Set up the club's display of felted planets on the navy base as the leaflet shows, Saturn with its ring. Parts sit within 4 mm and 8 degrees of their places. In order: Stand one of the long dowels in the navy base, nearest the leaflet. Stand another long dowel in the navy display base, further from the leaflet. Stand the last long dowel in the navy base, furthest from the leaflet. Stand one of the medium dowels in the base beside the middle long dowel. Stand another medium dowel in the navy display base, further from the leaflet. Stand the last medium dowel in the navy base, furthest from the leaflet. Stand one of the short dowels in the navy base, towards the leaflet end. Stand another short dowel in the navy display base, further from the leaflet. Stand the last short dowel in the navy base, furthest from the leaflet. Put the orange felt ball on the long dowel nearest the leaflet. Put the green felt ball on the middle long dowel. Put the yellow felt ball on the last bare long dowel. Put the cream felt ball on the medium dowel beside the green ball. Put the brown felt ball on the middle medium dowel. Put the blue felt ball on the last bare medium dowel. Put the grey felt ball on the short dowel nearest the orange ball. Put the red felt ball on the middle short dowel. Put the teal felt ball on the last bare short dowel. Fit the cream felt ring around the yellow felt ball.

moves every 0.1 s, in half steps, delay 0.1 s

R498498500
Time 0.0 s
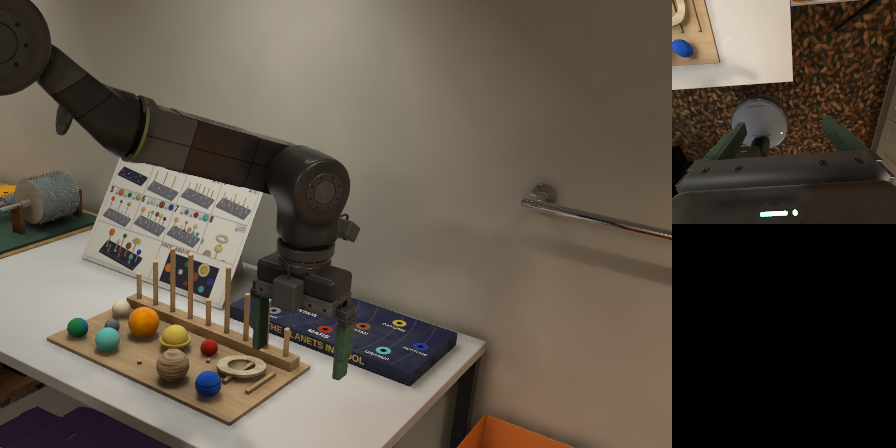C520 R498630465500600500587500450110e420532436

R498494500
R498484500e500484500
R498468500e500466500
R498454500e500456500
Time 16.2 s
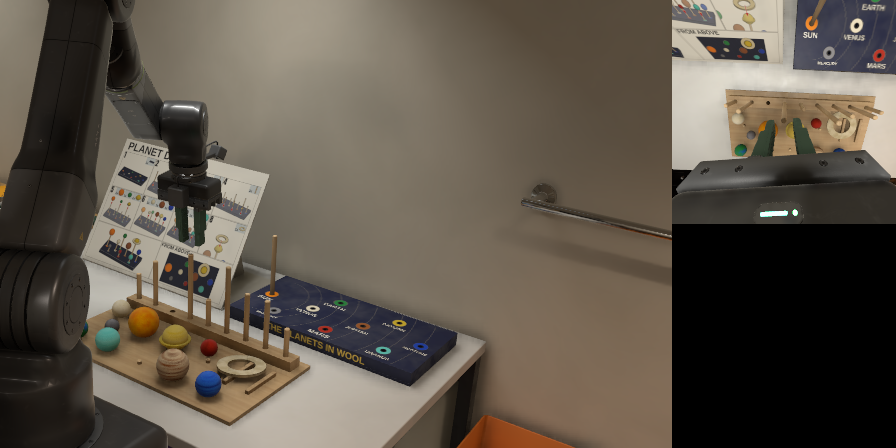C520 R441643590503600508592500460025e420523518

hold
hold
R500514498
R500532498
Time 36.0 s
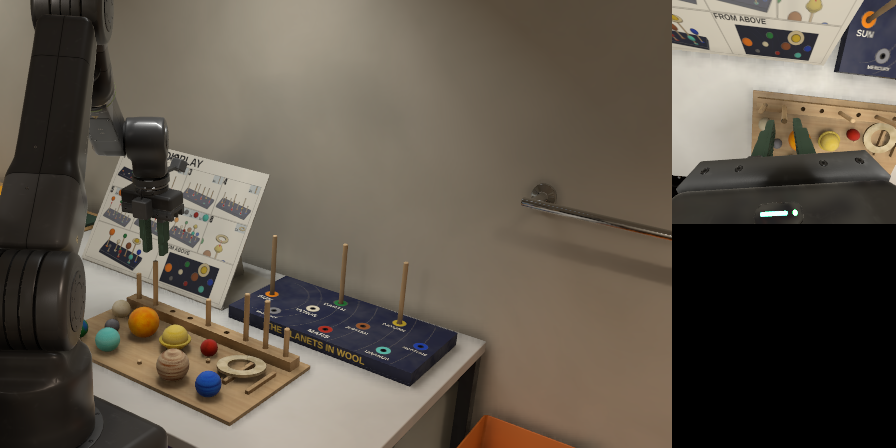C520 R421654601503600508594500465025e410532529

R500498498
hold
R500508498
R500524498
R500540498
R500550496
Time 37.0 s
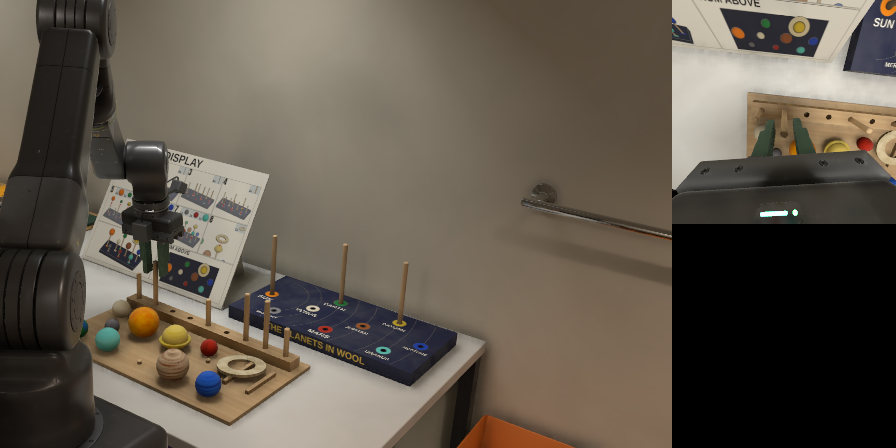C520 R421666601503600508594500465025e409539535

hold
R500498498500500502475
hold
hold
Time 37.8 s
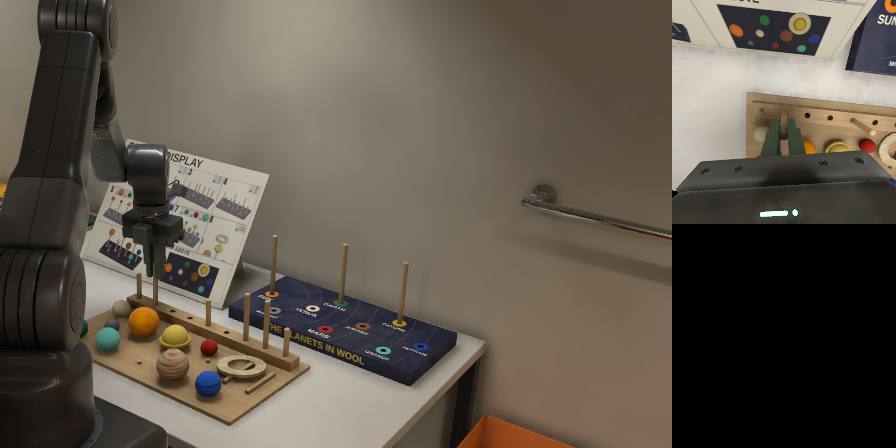C520 R421667601503600508594500465009e409539535

hold
R502484498
R502468498
R504446498
R512436498
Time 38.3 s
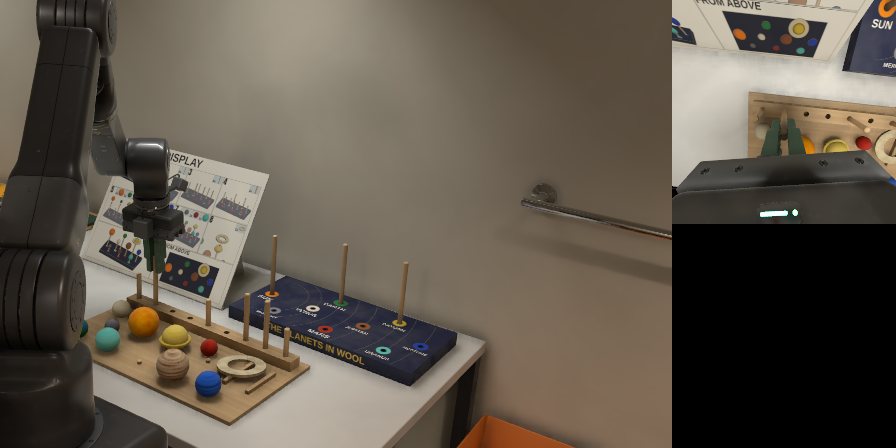C520 R421662601503600508594500465009e410537534

R546442501500502500500
R584462505500504500500
R608482508500506500500
R612492508500508498500
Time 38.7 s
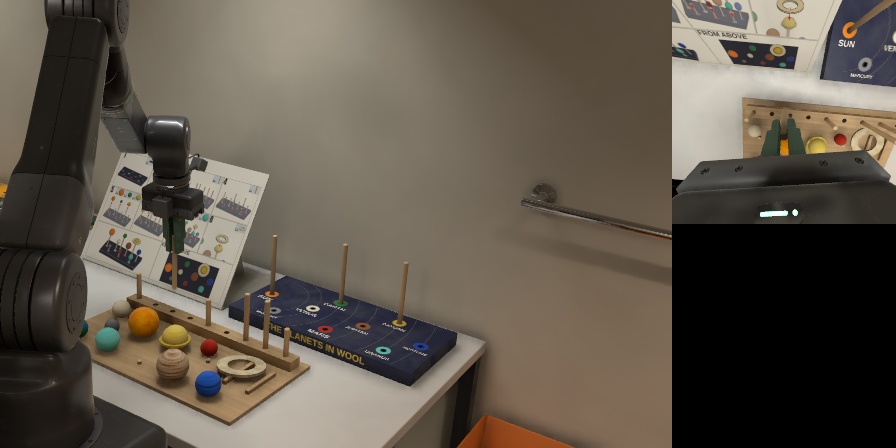C520 R433652603503600508593501464009e415533529

R612498508500508498500
R612500508500510500500
R612500508502510500500
R612500508502510498500
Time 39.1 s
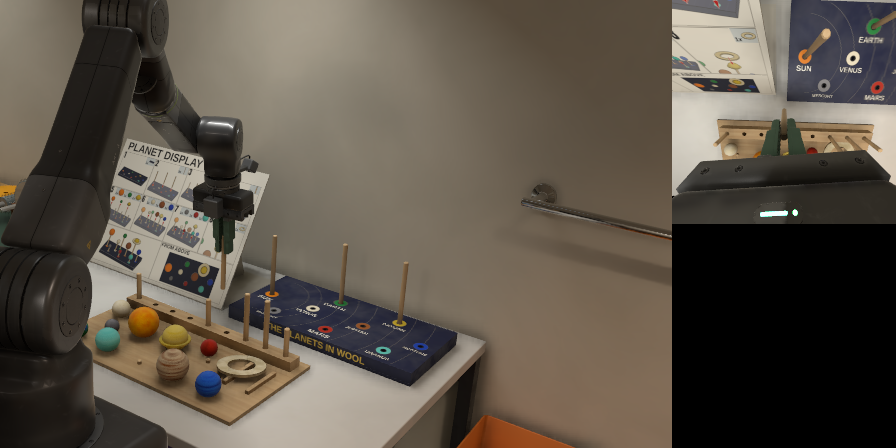C520 R457652605503600507591500458009e427536532

R612498508500508498500
R612500508500508500500
R610504508500508500500
R604508506500506498500
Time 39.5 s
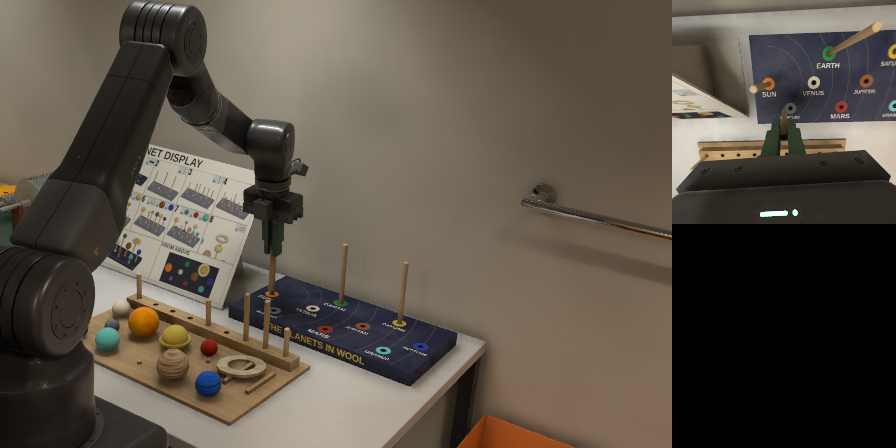C520 R481652608504600507588500452009e440542535

R588514507502504498500
R570518505
R544522501500502500500
R520524500
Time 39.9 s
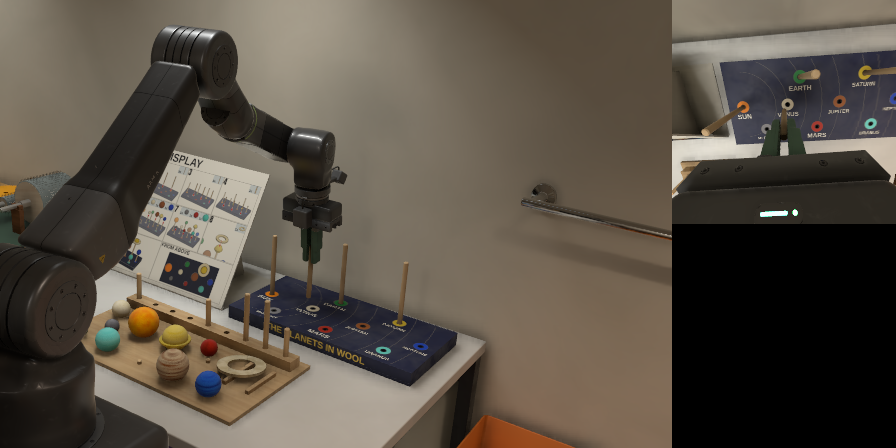C520 R499656609504600508587500450009e451550538

R506514500
hold
hold
hold
hold
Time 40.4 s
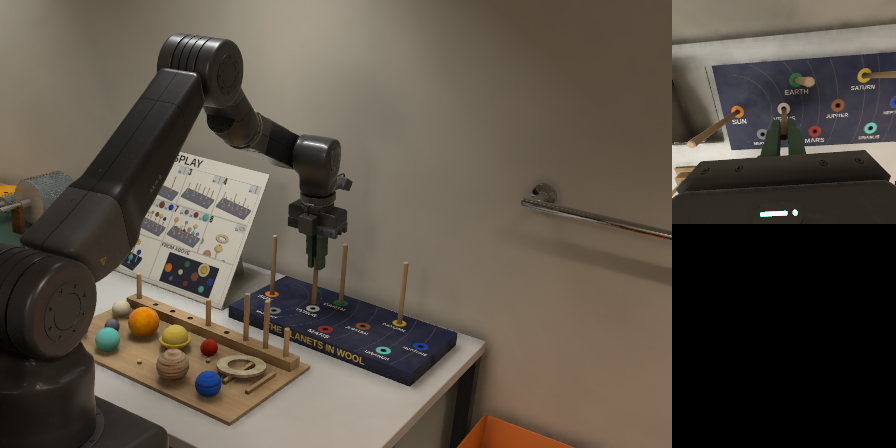C520 R500659610504600507586500449009e453553539

hold
hold
R498498498
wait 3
R498502498
R498506500
R500510500
R500510500
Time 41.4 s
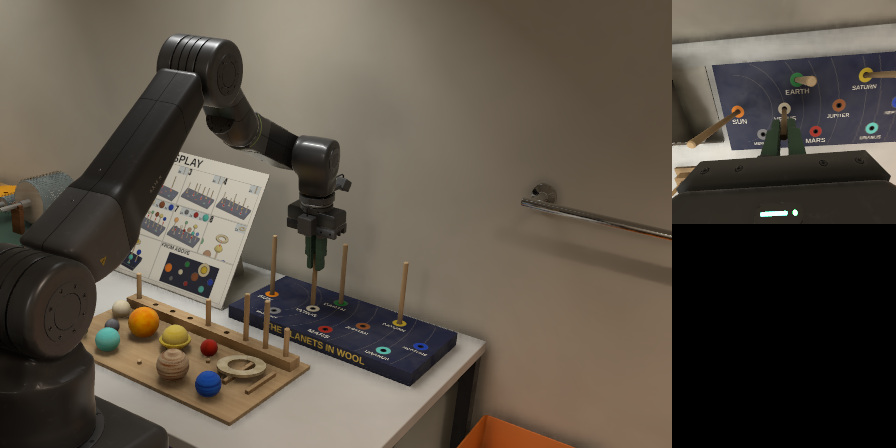C520 R500660610504600507586500449009e453554540

R500510498
R500510498
R500510496
R500510498
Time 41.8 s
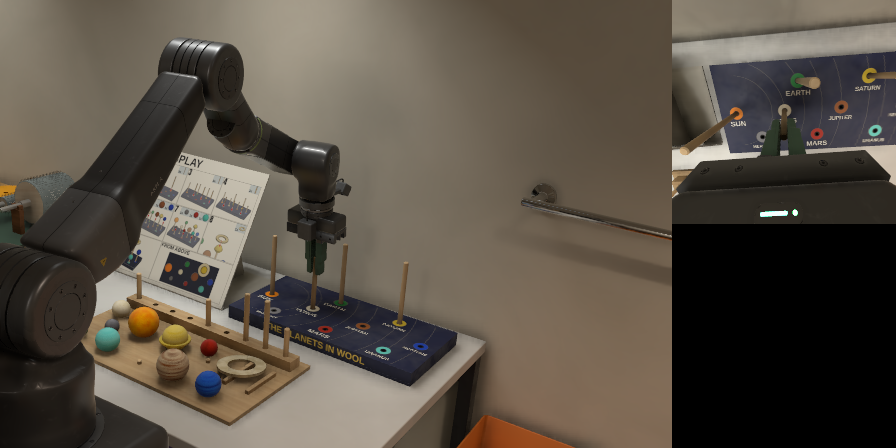C520 R500662610504600507586500449009e453555540

R498510498
R498510498
R500510498
R500510498
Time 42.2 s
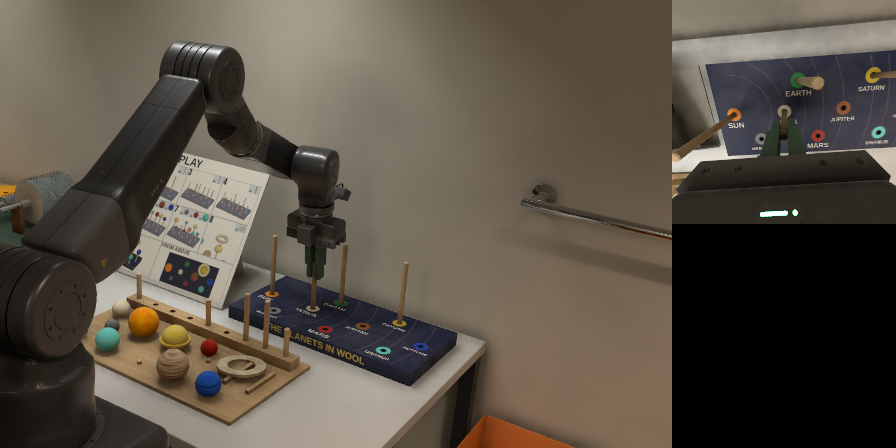C520 R500664610504600507586500449009e453556541

R500510498
R500508498
R500504498
hold
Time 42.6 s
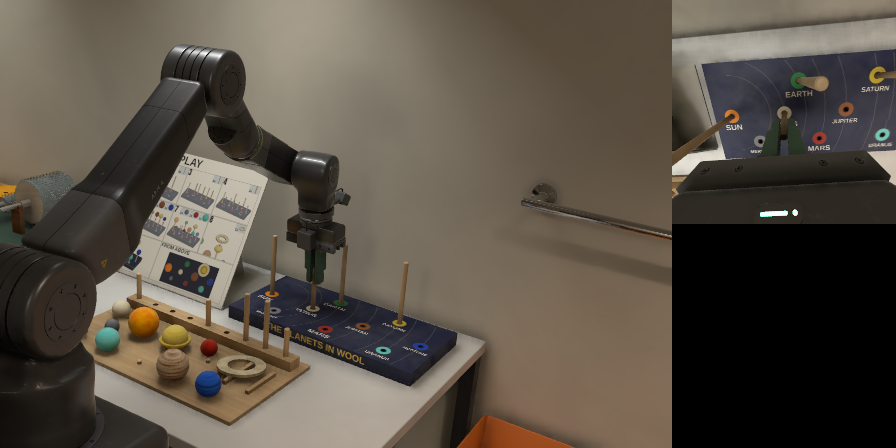C520 R500667610504600507586500449009e453557541

hold
R498500498500500500513
hold
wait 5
R500498498
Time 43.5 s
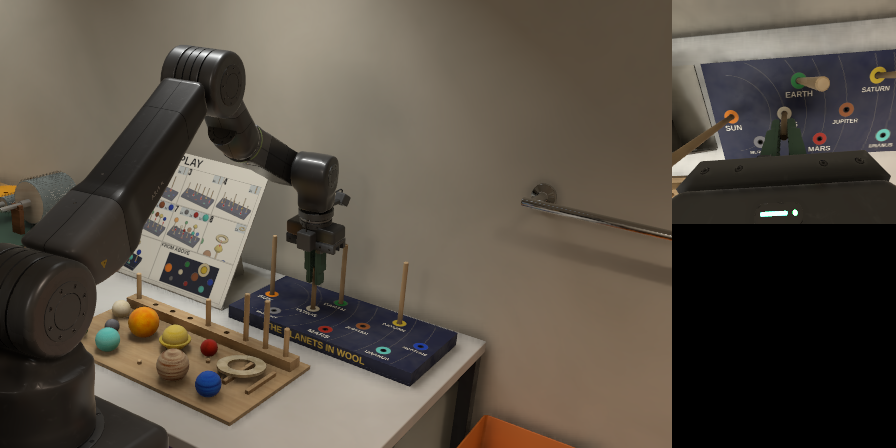C520 R500667610504600507586500449019e453557542

R500490498
R500478498
R500462498
R500444498
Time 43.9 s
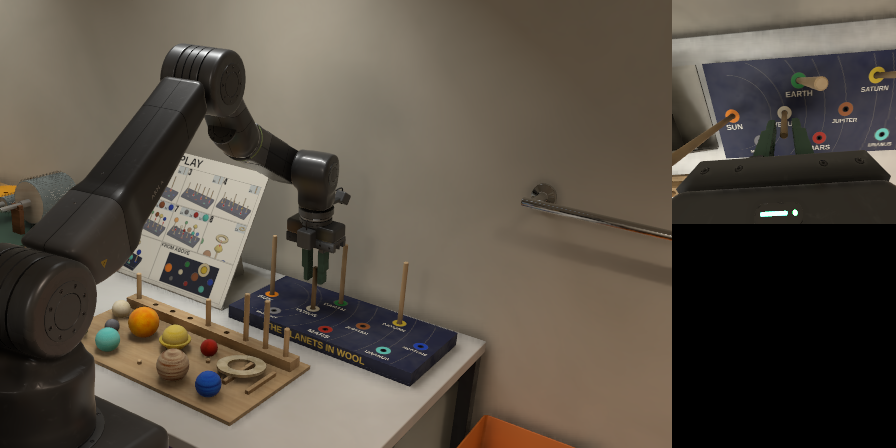C520 R500665610504600507586500449022e453556541

R488434484502500500503
R467438458
R451452437500498500500
R441472423
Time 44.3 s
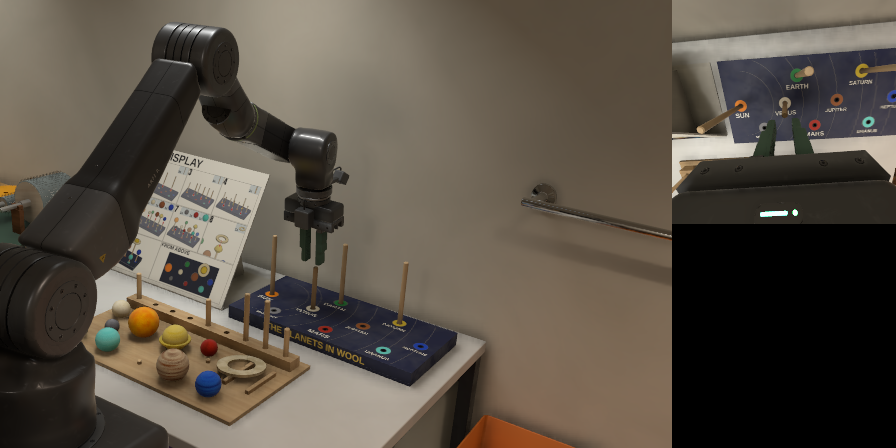C520 R497653606504600508586501449024e450546535

R435486417500498500500
R433490415500498500500
R435490415498498500500
R437492417498498500500
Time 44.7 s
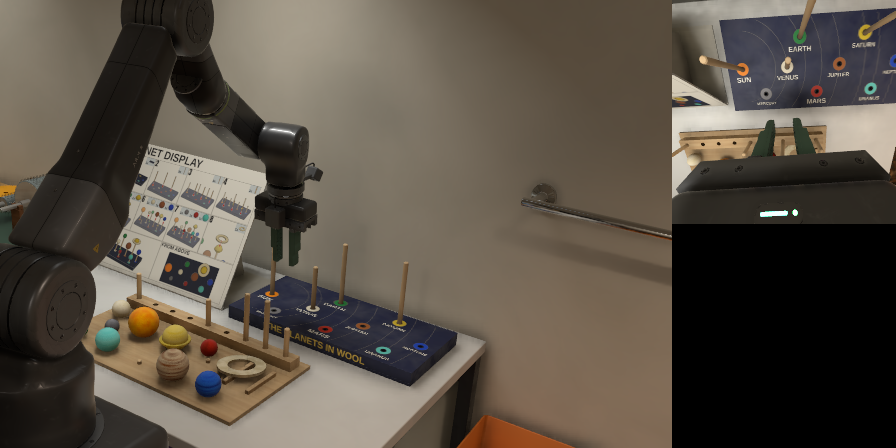C520 R484649589504600509587500451025e442532524

R445500427
R455512441
R469522460
R484524478
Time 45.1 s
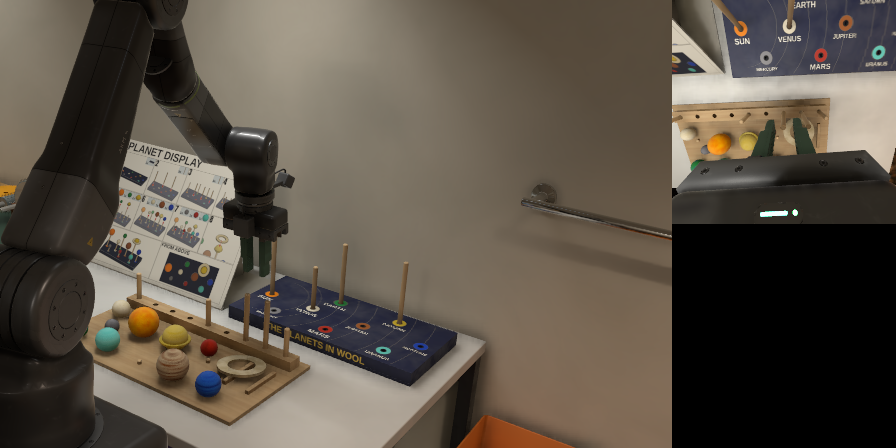C520 R472650574505600508587500452025e436523516

R494518490
R498508496
hold
hold
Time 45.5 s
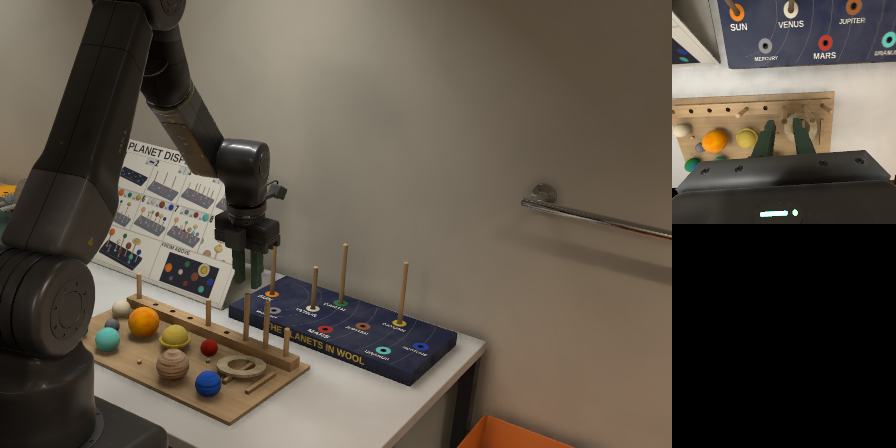C520 R470654571504600508587500452025e436524517

R500498498500498500500
hold
hold
R500516498
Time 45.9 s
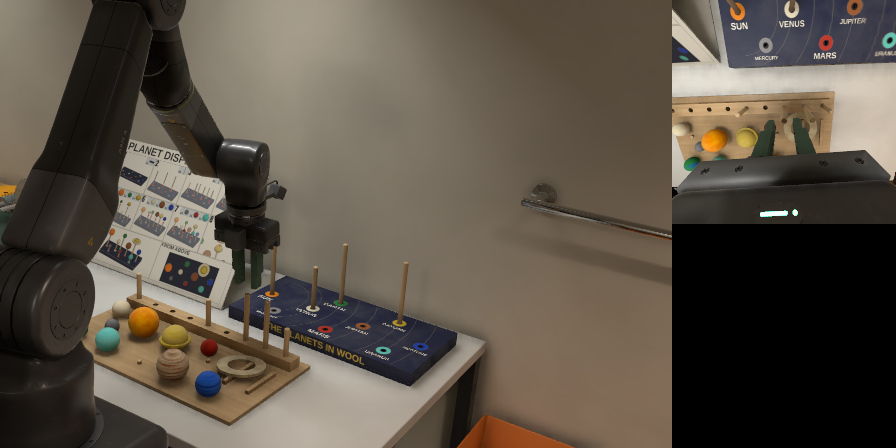C520 R470654571504600508588500452025e436524517

R500532498
R500546498
R500550498
R498542498
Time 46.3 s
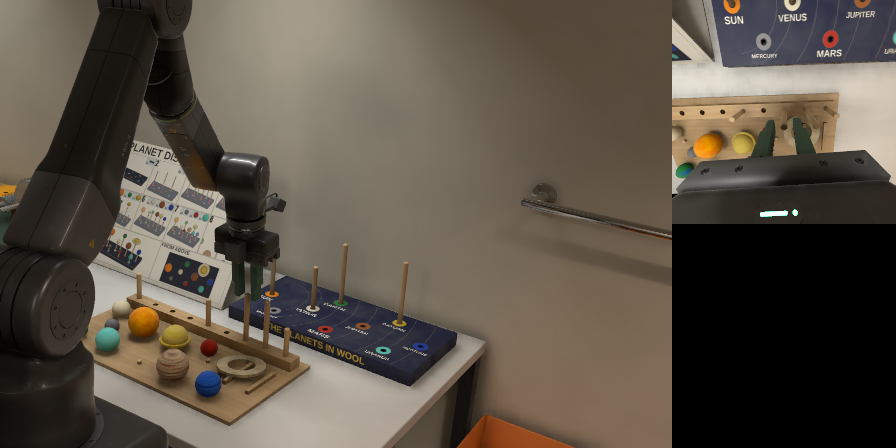C520 R470663571504600507588500452025e438529522

R498528498
R500512498
hold
hold
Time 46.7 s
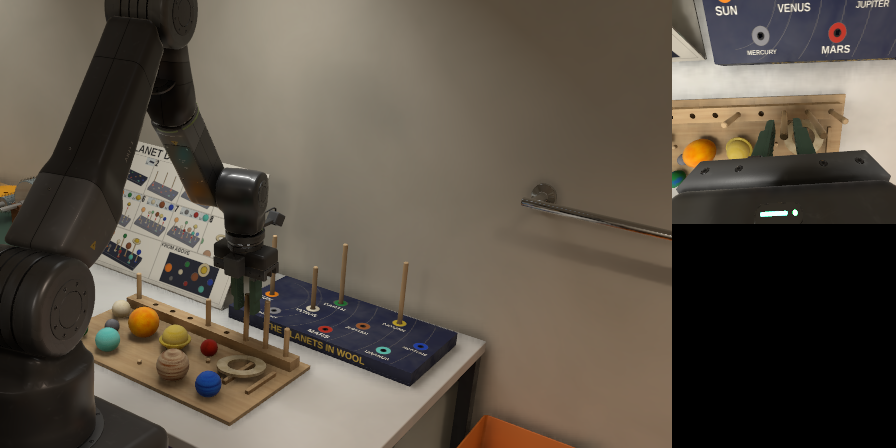C520 R470667571504600508588500452025e438531525

R500498498500500500475
hold
hold
hold
hold
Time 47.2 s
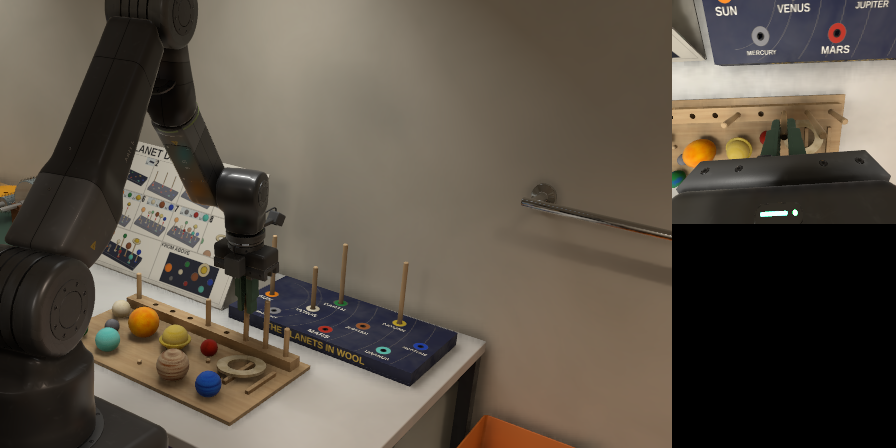C520 R470666571504600507588500452009e438531525

hold
R498488498
R498472498
R500452498
R506440500
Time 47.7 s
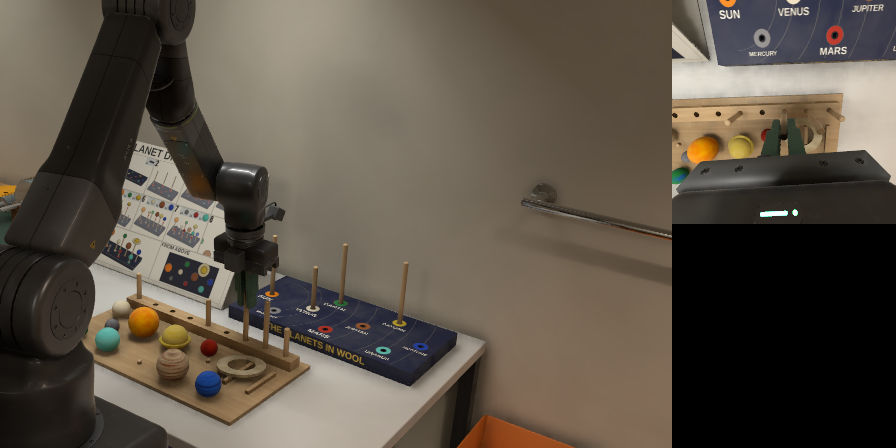C520 R470663571504600508588500452009e438529523

R534444512500502500500
R564456525500506500500
R587476535500508502500
R595490537500508500500
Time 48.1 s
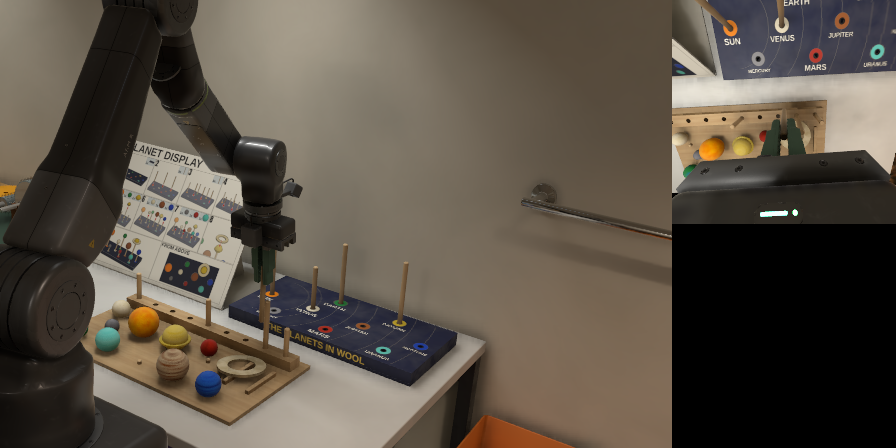C520 R479652575504600508587500450009e440526518

R599500537500510498500
R597500537500512498500
R597500537502512500500
R597500537502510500500
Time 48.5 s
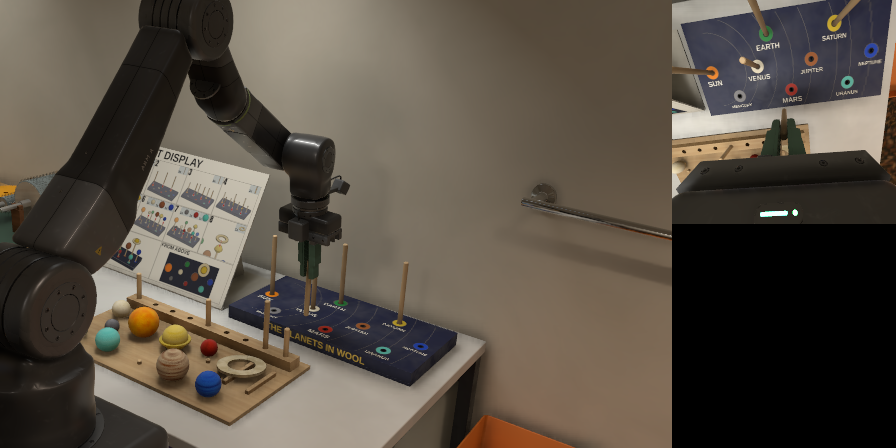C520 R500652584505600507582500443009e450534523

R595504535500510498500
R586508533500508498500
R570514527
R554522521502502500500
